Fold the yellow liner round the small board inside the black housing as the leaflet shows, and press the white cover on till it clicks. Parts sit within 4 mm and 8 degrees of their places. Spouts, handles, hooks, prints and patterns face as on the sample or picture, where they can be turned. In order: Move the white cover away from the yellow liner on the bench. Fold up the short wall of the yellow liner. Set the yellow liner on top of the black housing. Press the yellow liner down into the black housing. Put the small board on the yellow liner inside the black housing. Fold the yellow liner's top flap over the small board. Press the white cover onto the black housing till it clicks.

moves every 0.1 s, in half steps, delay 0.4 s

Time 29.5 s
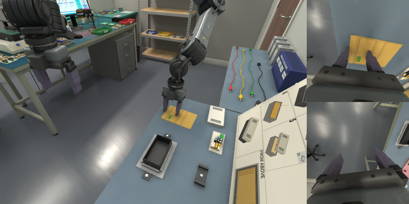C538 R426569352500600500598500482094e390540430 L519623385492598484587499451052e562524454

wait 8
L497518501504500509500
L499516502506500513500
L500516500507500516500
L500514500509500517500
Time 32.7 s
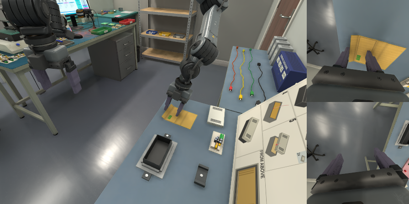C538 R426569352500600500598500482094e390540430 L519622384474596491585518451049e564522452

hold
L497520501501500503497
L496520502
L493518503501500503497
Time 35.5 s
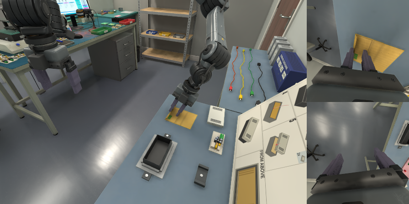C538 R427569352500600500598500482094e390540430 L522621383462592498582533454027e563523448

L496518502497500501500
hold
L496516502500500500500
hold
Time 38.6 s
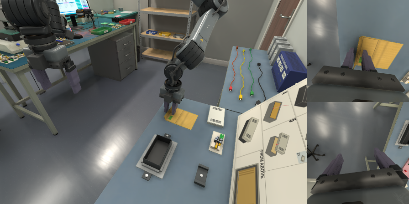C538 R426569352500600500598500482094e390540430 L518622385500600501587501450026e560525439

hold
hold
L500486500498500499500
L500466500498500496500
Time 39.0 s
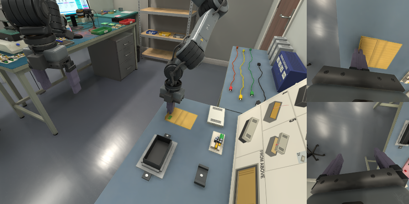C538 R426569352500600500598500482094e390540430 L518622385500600501587501450000e560525439

L503442499498500496500
L501424494496500495500e522464483
L490420478497498493500e515460455
L476430458497498493500e498468431
L460456431499496495500e472492415
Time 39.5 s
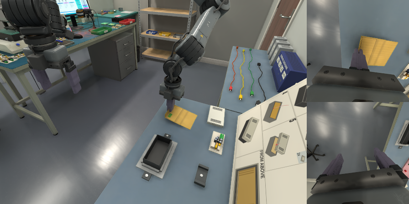C538 R426569352500600500598500482094e390540430 L517617385501600499587499450000e561523439

L449480415499496497500e451508407
L442494406499496497500e440508405
L445498406499496497500e435500407
L444498408498496499500e434488411
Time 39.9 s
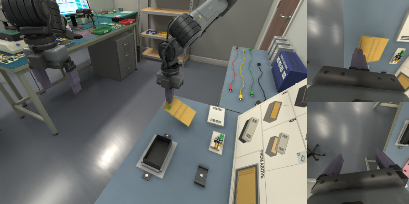C538 R426569352500600500598500482094e390540430 L514601378506600496587493452000e563516431

L444498410500496500500e434478416
L447500414500496500500e431472421
L451500419e433468429
L463498438498498499500e448470447
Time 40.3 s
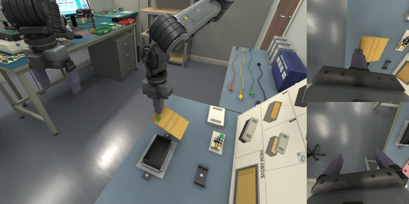C538 R426569352500600500598500482094e389540430 L502600358508600496589491455000e551517411

L477498460e465478465
L490500482e483490485
Le495498497
hold
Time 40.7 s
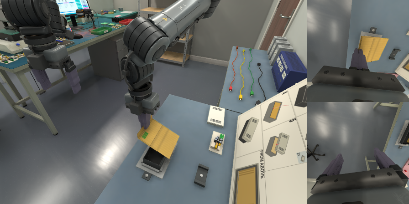C538 R426569352500600500598500482094e389540430 L491600340508600496590491457000e536511393

hold
hold
hold
hold
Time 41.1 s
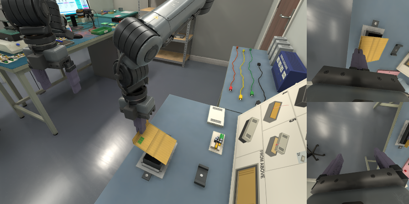C538 R426569352500600500598500482094e390540430 L489600337508600496590491457000e531508389

L505510499501500503500
L512524496
L520536494502500504500
L521542492503500507500
L521540492503500507500
L518532494503500507500
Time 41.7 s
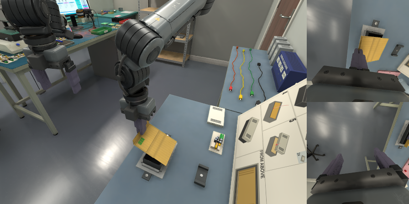C538 R426569352500600500598500482094e390540430 L489602337507600496590492457000e531508389

L513524494503500507500
L509518494501500505500
L504512498
hold
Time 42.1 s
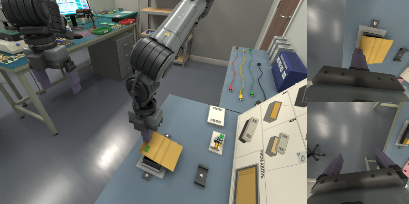C538 R426569352500600500598500482094e390540430 L494610335503600499590497457000e530511390

hold
hold
L502500501500500500540
L502500501500500500540
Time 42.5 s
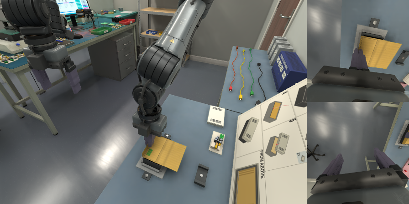C538 R426569352500600500598500482094e390540430 L495613334500600500590500457000e529512390

L500500500500500500540
L500500500499500502540
L500500500499500502540
L500500500
hold
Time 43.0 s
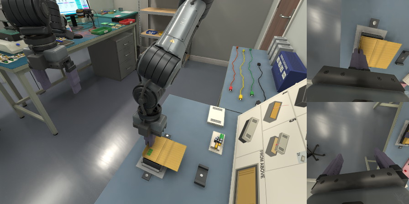C538 R426569352500600500598500482094e390540430 L496613334500600500590500457010e530512391

hold
hold
hold
L500506500
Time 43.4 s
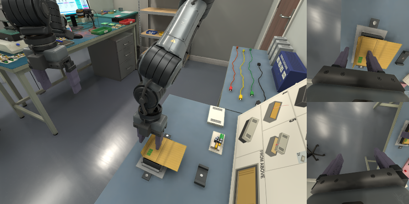C538 R426569352500600500598500482094e390540430 L496613334500600499590500457057e530512391

L500512500
L503516499
L507518497
L511524497
L514526497
L514520497
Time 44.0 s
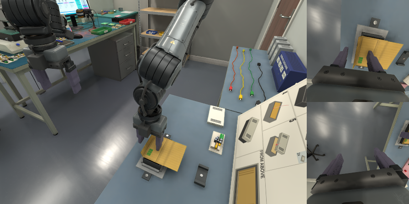C538 R426569352500600500598500482094e390540430 L495615334499600500590500457057e529513391

L512510496
L513508494
L512506496
L499500502
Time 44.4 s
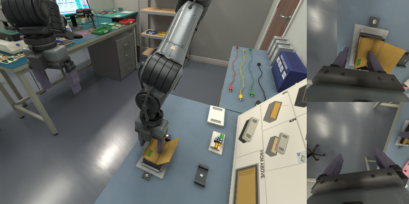C538 R426569352500600500598500482094e390540430 L497618333500600500590500457057e527514391

L484496507
L482502506
L490510505
L496514502
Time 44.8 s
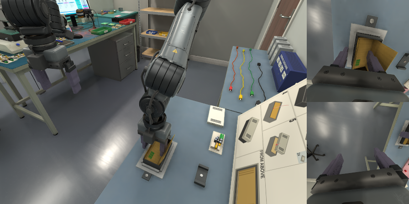C538 R426569352500600500598500482094e390540430 L499620332500600500590500457057e527514390

L498516503
L498512503502500501500
hold
hold
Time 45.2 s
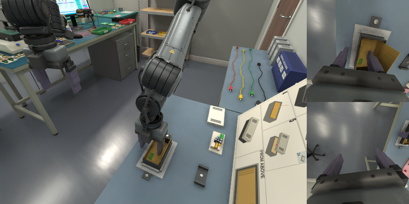C538 R426569352500600500598500482094e390540430 L497620333500600499590500457057e526515391

L495492504500500500537
L490474505
L484446507
L484424507e534468497
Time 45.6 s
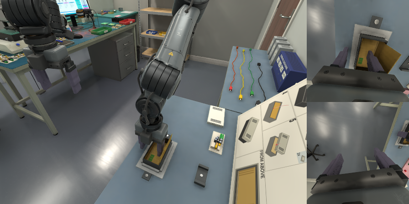C538 R426569352500600500598500482094e390540430 L497622333500600500590500457057e525515391

L491406506501496503500
L509404505502488501500e542454500
L543436507500466500500e547458507
L571474510502444501500
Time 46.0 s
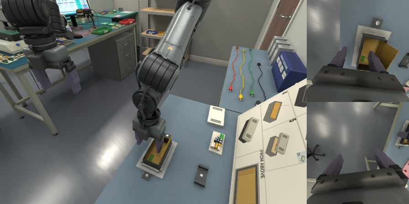C538 R426569352500600500598500482094e390540430 L495616335500600500590499457073e529514391

L585498514502434501500
L586506512500432500500
L587508511500432500500
L589508512502434501500
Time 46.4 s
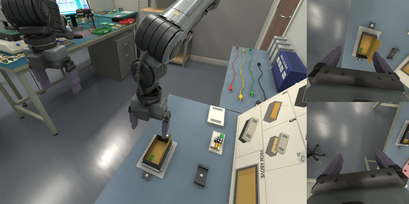C538 R426569352500600500598500482094e390540430 L497598336500600499595500469094e538504391

L587508511500434500500
L585506510500432500500
L586506512500434500500
L588508513500434500500
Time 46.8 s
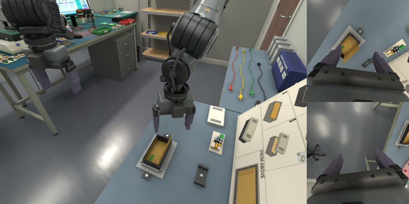C538 R426569352500600500598500482094e390540430 L516598338500600500598500519094e548504399

L589516512500438500500
L585524510500446500500
L575538511500466500500
L565548509500484500500
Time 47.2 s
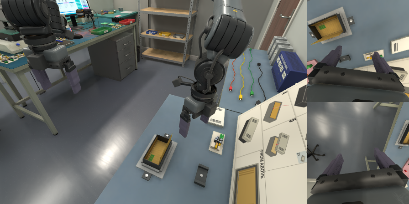C538 R426569352500600500598500482094e390540430 L535599341500600500576500565094e555503405

L545544506
L527530502
L513516501
hold
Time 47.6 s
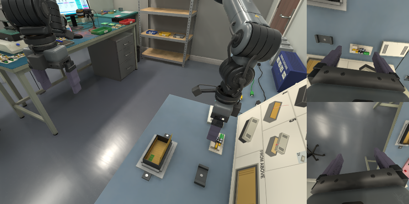C538 R426569352500600500598500482094e390540430 L554605343500600500546500589094e558504409

L500500500
hold
hold
hold
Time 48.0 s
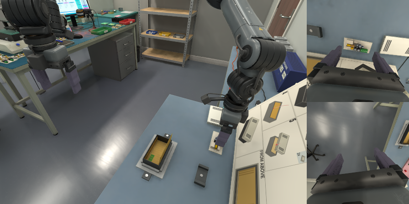C538 R426569352500600500598500482094e390540430 L561612344500600500544500590094e555507408

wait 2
L501514498
L499528497
L497536498
L498538499
L500534500
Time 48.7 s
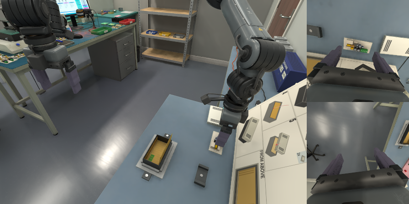C538 R426569352500600500598500482094e390540430 L561612344500600500544500590094e555507408

L500526500
hold
hold
L501500498
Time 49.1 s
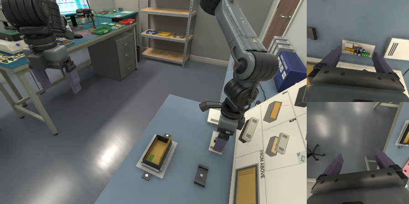C538 R426569352500600500598500482094e389540430 L561620343500600500544500590094e550511405

hold
hold
L500500500500500500495
hold
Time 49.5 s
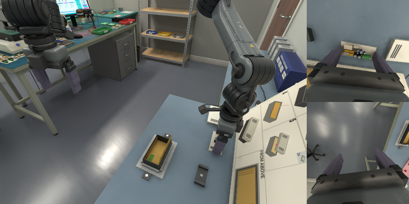C538 R426569352500600500598500482094e390540430 L561622343500600500544500590094e547512404

hold
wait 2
L500500500500500500495
hold
L500500500500500500495
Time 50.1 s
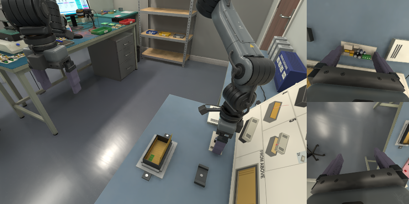C538 R426569352500600500598500482094e390540430 L561622343500600500544500590093e547513403

hold
L500500500500500500495
hold
hold
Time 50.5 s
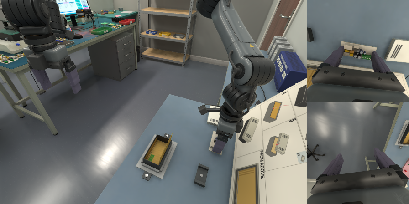C538 R426569352500600500598500482094e390540430 L561622343500600500544500590084e547513403

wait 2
L500482500
L497462501
L483434497
L464416494500504500500
L448416490500520500500
L442432488500540500500e516464493
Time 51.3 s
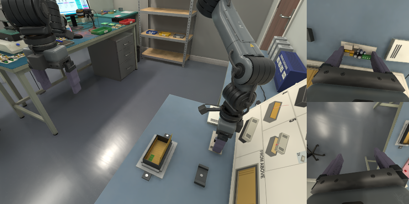C538 R426569352500600500598500482094e390540430 L560621343500600500544500590080e548512404

L444460487500558500500e501478487
L452484490502568501500e490494485
L456498492502572501500e487500483
L456500492500572500500e489498484
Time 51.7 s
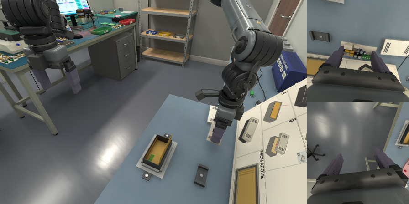C538 R426569352500600500598500482094e390540430 L554605342500600499549501587080e557505409

L457500490500572500500
L459500491500572500500
L459500491500574500500
L459500491500574500500
